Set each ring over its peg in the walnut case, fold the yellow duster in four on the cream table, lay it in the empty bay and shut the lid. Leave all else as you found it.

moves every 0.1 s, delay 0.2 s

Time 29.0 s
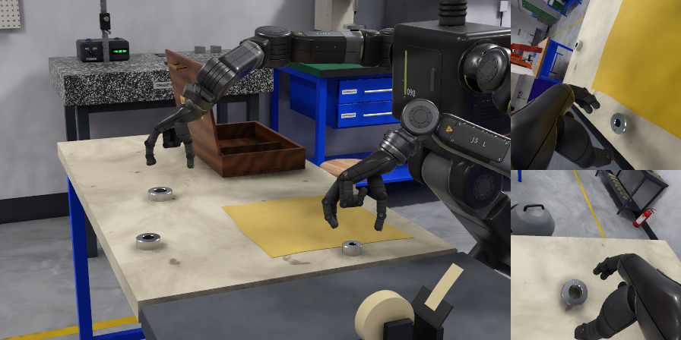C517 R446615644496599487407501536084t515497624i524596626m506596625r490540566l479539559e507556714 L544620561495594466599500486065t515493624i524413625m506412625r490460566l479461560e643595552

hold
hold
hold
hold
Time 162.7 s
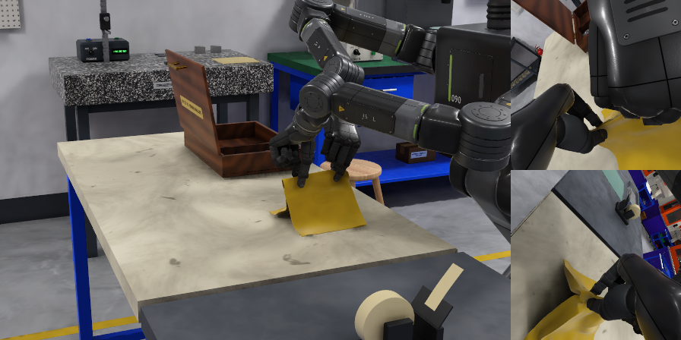C517 R540609610473596496519502402000t513538625i517553626m507545563r490543556l478542551e531534707 L519609602501600499552499414000t516465625i517449625m507455563r490457556l478458551e595573543

R512461472e509481478 L512461472
R511464475499500499500e509483480 L511464474
R510470479 L509469478500501501500
R506481487499500500500 L506481487
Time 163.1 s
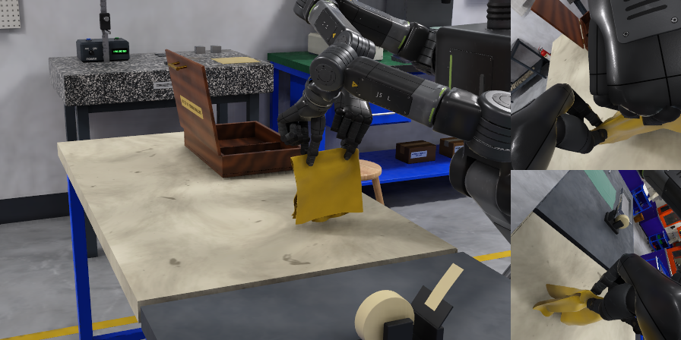C517 R544594599473596496519501402000t513538625i517553626m507545563r490543556l478542551e534526699 L523594591500600500552500414000t516464625i517449625m507455563r490457556l478458551e599567538

R503491495 L502491495500500500500
hold
hold
hold
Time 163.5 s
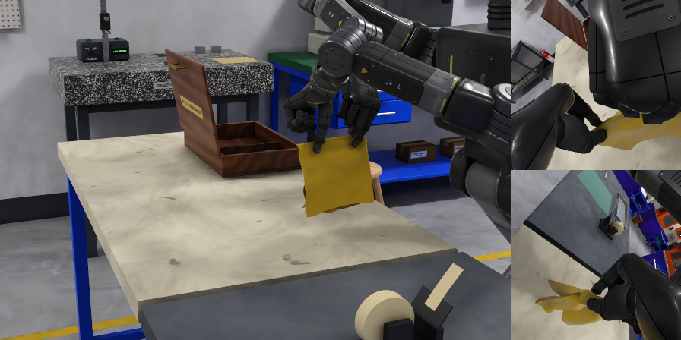C517 R546588594473596495519500402000t513538625i517553626m507545563r490543556l478542551e537523695 L525588586500600500551500414000t516464625i517449625m507455563r490457556l478458551e602564535

hold
hold
L501499501
hold
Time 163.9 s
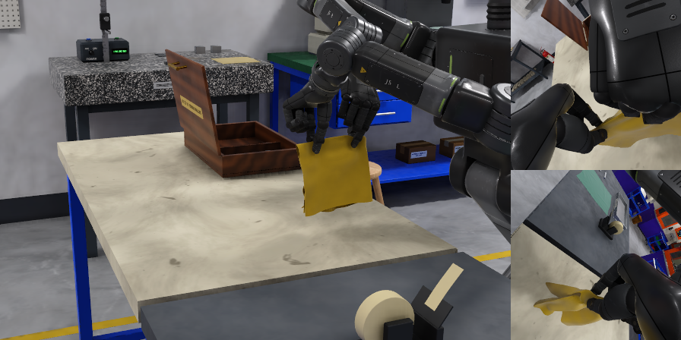C517 R546588594473596495519500402000t513538625i517553626m507545563r490543556l478542551e537523695 L525588586500600500551500414000t516464625i517449625m507455563r490457556l478458551e602563535

hold
hold
R498509509 L498509510
R494519518 L494519518
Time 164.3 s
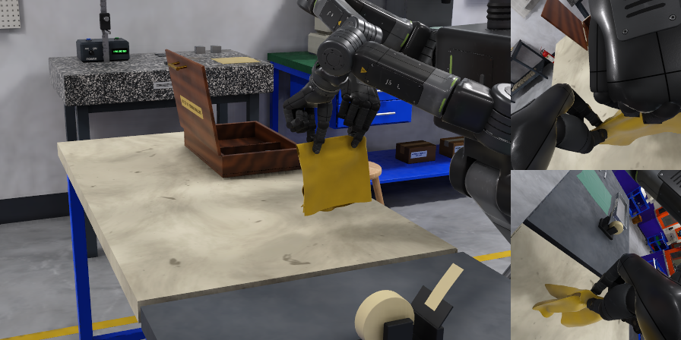C517 R546588594473596495519500402000t513538625i517553626m507545563r490543556l478542551e537523695 L525588586500600500551500414000t516464625i517449625m507455563r490457556l478458551e602563535

R491527528 L491527527e489511510
R489527532 L489526532e486509513
R488525535 L488524535e483509516
R488522537 L487522538e481510519
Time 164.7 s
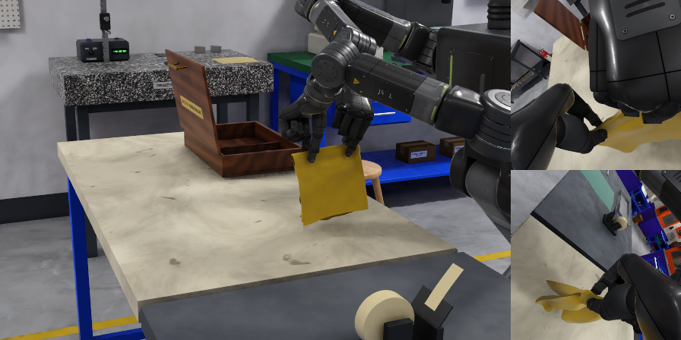C517 R543595601473596495519500402000t513538625i517553626m507545563r490543556l478542551e535526699 L522595593500600500551500414000t516464625i517449625m507455563r490457556l478458551e600566538

R487520538 L487521538e480509521
R487521538 L487520538
R488523537 L488522536
R489525535e501515532 L488524535
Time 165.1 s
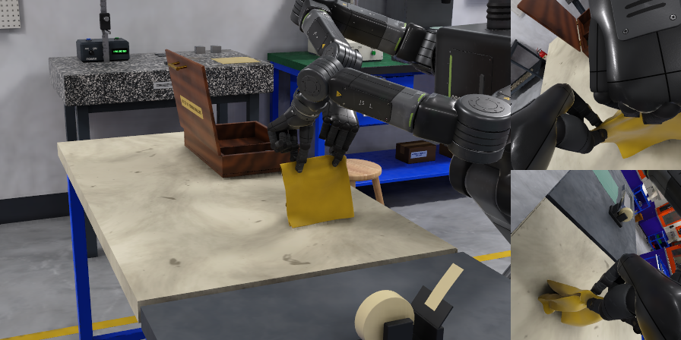C517 R538604615473596494519500402000t513538625i517553626m507545563r490543556l478542551e533531712 L517604607500600500551500414000t516464625i517449625m507455563r490457556l478458551e593569544

R488526534e503513528 L489526534
R489526533 L489526533
R489527532 L489526532
R489525532 L489526532
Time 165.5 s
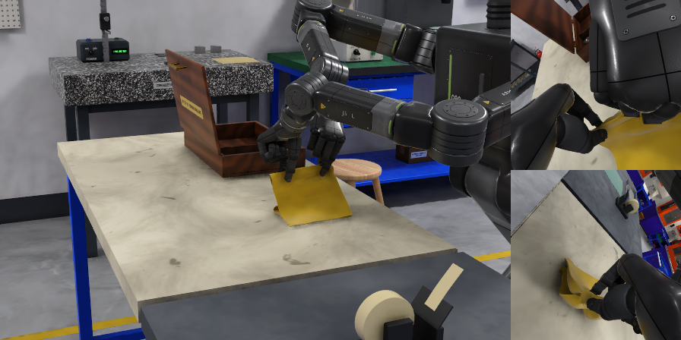C517 R533614628473596495519500402000t513538625i517553626m507545563r490543556l478542551e533536724 L512614620500600500551500414000t516464625i517449625m507455563r490457556l478458551e586574553

R490524530 L490524530
R491521527e506517523 L491520527
R493517522e507519521 L493517522
R494514518 L495513518
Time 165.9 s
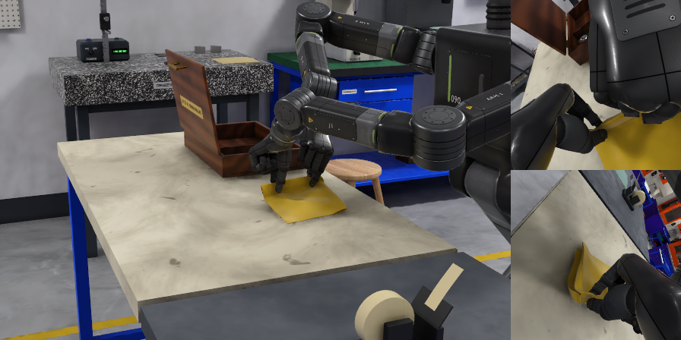C517 R529623640473596494519499402000t513538625i517553626m507545563r490543556l478542551e535543735 L507624632500600500551500414000t516464625i517449625m507455563r490457556l478458551e581579563

R497508511 L497508510
hold
hold
hold
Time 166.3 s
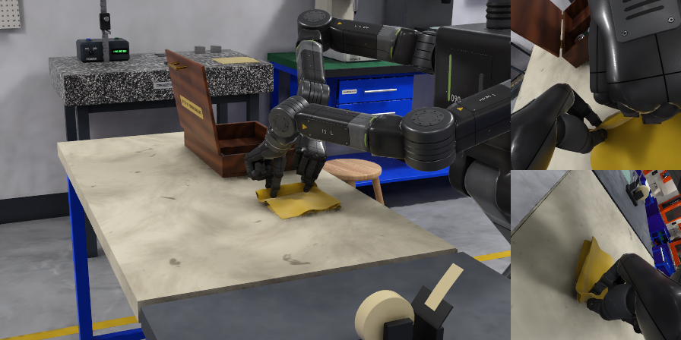C517 R526628646473596494519500402000t513538625i517553626m507545563r490543556l478542551e537548742 L505629638500600500551500414000t516464625i517449625m507455563r490457556l478458551e578581570

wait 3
L501498500
hold
hold
R502498499t503511496i502489496m500500501r500499501 L501498500t500489496i502510496r500500501l500500501
R502497499t503497499i500504500m500499505r500498503l501498502 L501497500t499502499i500495500m500501505r500501502l501501503
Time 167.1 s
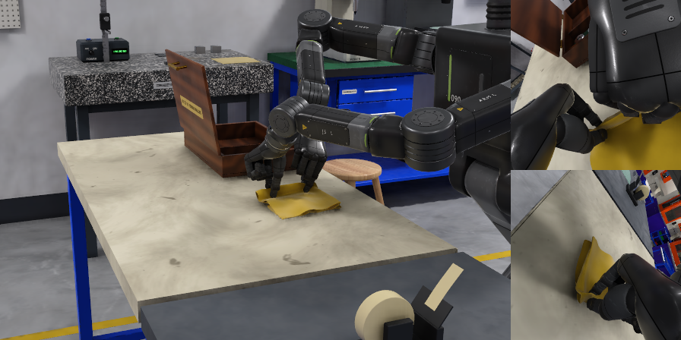C517 R526628646473596495519500402000t513538625i517553626m507545563r490543556l478542551e537548742 L505629638500600500551500414000t516464625i517449625m507455563r490457556l478458551e578581570

Rt502482500i498521501m500501507r500499505l501498505 Lt499516500i499478501m500502508r500501505l501502507
R502497500t502477500i498523500m500499509r500498506l501498508 L502496499t498521500i498474500m500500507r500502505l500502504
R501496500t501479500i499522499m499499507r500499504l500499506 L502496499t499519500i498477499m499499504
R501495500t500490499r500500502 L502495499t500509500i499489499m500500502r500500502l500500502
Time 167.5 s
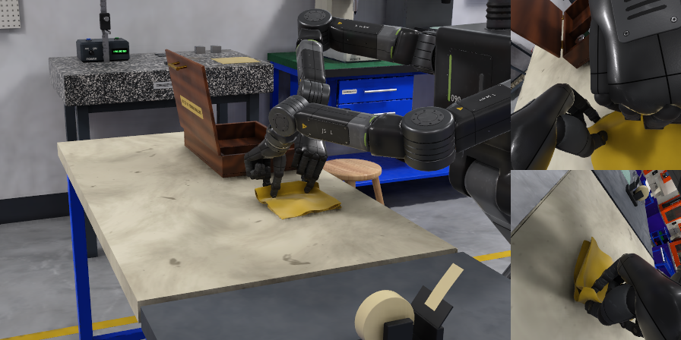C517 R527628646473596495519500402010t515529625i516564627m507545569r490542560l479540554e537548742 L505628638500600500551500414010t515472624i516437626m507457569r490458560l479460555e578581570

R501493499i500505499r500500502 L501493500m500501503r500500502
R502491499r500500502l500500501 L501491500m500501503r500500502
R501489499r500500502 L501489500r500500502l500500502
R501489500r500500502 L502489499r500500502
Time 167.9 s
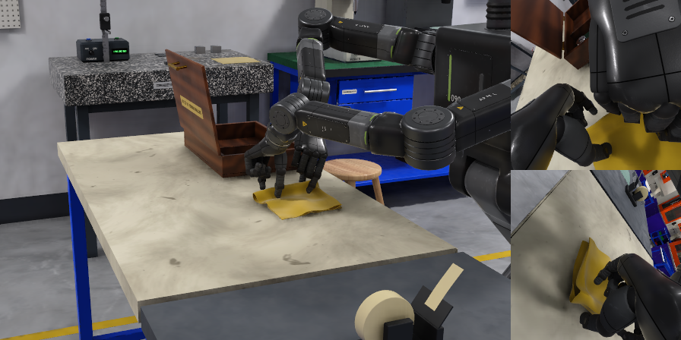C517 R526626646473596495519500402032t515515624i515579625m506543574r490541564l479539559e537547742 L505626638500600500551500414032t515486625i515421625m506457573r490459563l478460558e578580570

R501489499 L501489499e498492498
R502489499 L501489499r500501501l501500501
R501489499 L501490499r500501501
R501490500 L501490499
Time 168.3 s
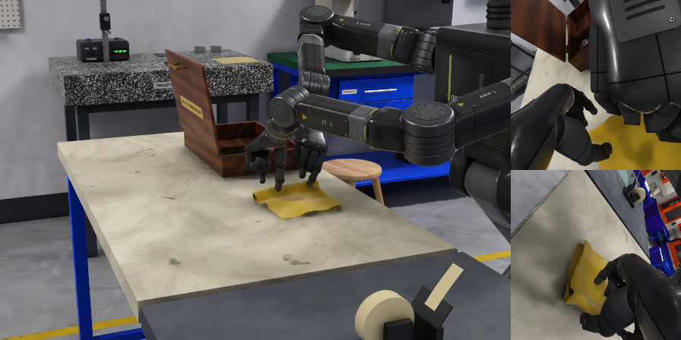C517 R527623646473596495519500402032t515514624i515579625m506543574r490541566l478539560e538545743 L505623638500600500551500414032t515486625i515420625m506457574r490459565l478461559e578578570

R501493500 L501493500
hold
L502498500
hold
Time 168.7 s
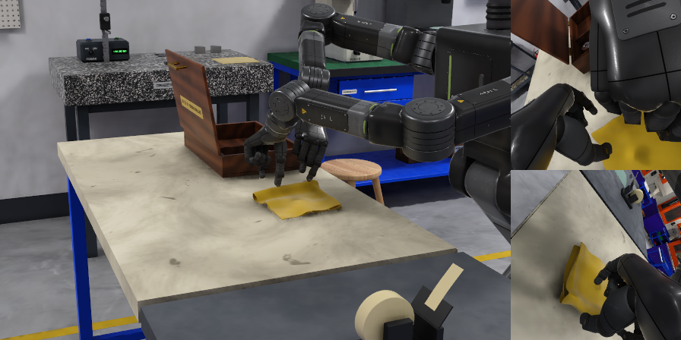C517 R527620646473596495519500402032t515514624i515579625m506543574r490541566l478539560e539544744 L505620638500600500551500414032t515486625i515420625m506457574r490460566l479461560e577576569

hold
R500508502t500505500i500495500 L500508502t500495500i500505500
R499517505 L499517505
R499523506t500505500i500495500e498509500 L499523507t500495500i500505500
R499522505t500504500i500496500 L499521505t500496500i500505500
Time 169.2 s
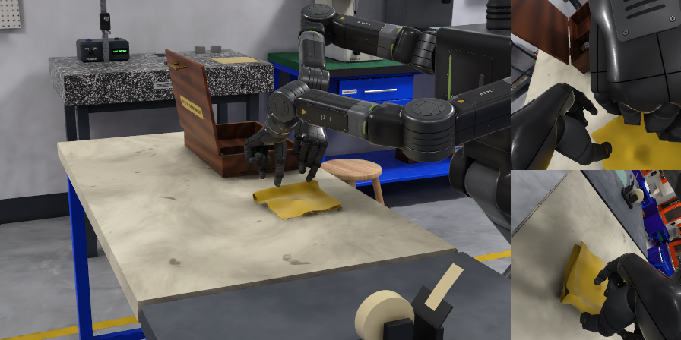C517 R526621647473596495519500402029t515516624i515577625m506543574r490541566l478539560e539544744 L505622638500600500551500414029t515484625i515423625m506457574r490460566l479461560e577576569

R501518502t500503500i500496500 L500518503t500496500i500505500
R502514501t500503500i500496500 L501514500t500495500i500505500
R502507499t500503500i500496500 L501507500t500495500i500505500
Rt500503500i500496500 L502503499t500495500i500505500
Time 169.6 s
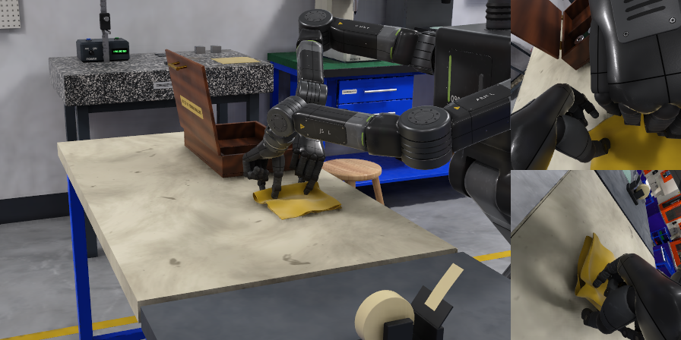C517 R526630649473596495519500402022t515521624i515572625m506543574r490541566l478539560e538548744 L504630640500600500551500414021t515478625i515428625m506457574r490460566l479461560e577581572

Rt500503500i500496500 Lt500494500i500505500
Rt500503500i500495500 Lt500494500i500506500
Rt500503500i500495500 Lt500493500i500506500
Rt500504500i500495500 Lt500493499i501506500
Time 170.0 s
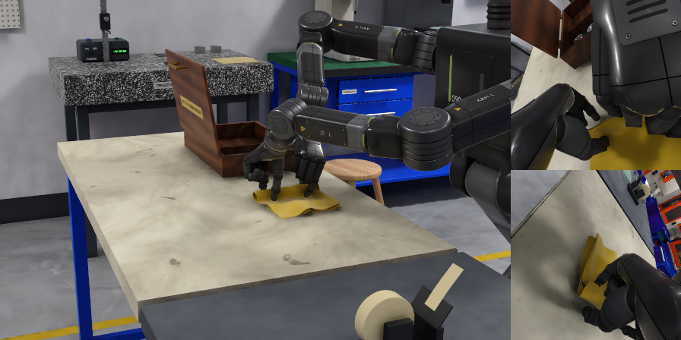C517 R526631648473596494519499402017t515524624i515570625m506543574r490541566l478539560e538549743 L504630640500600500551500414014t515475625i515434626m506457574r490460566l479461560e577581573

Ri500494500 Lt500493499i501506500
Rt500504500i501494500 Lt500493499i501506500
Rt500503500i501493499 Li500506500
Rt500504500i501492499 Lt499495500i500506500
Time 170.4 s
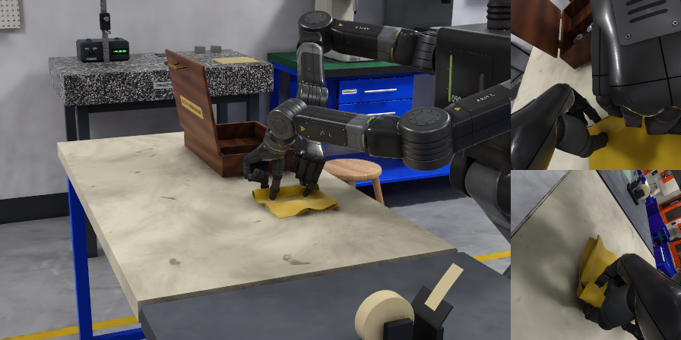C517 R526631648473596494519499402011t515528624i515566626m506543574r490541566l478539560e538549743 L504630640500600500551500414005t515469625i516441626m506457574r490460566l479461560e577581573

Lt499495500i501507499
R501500501t500503500i501494500 Lt499499499i501507498
Rt500504500i501494500 Lt500495499i501505499
Ri501493500 Lt500490497i501509497m500500499r500500499l500500499
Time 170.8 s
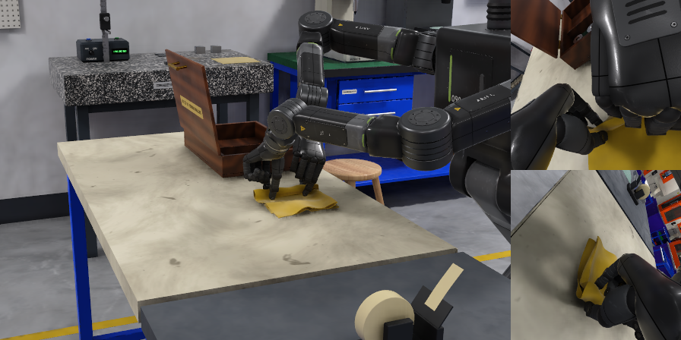C517 R526631648473596494519499402005t515532624i515561626m506543574r490541566l478539560e538549744 L504630641500600500551500414001t516467625i516446626m506457574r490460566l479461560e577581573

Rt500505500i501492499 Lt500486496i502513495m500500497r500500497l500500497
Rt500505500i502490498 Lt500485496i502514495
Rt500505500i502490498 Lm500500497r500500497l501500497
Rt500506500 Lt500487496m500500497r500500497l501499498
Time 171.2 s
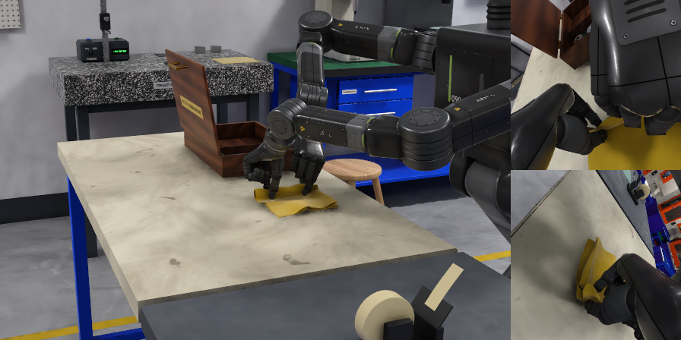C517 R526630648473596494519499402000t515535625i516557627m506543574r490541566l478539560e538549744 L504630641500600500551500414000t516465624i517448626m506457572r490460564l479461558e577581573

Rt500507499i500497499 Lm500500497l501499498
Rt501506498i501494498 Lm500500497r500500497l500500498
Rt501511496i501489496m501500498r500500499l501500499 Lm500500497l500500498
R501499499t502515495i503485495m501500497r500500497l501500497 L501501497m500500497r500499497l500500498
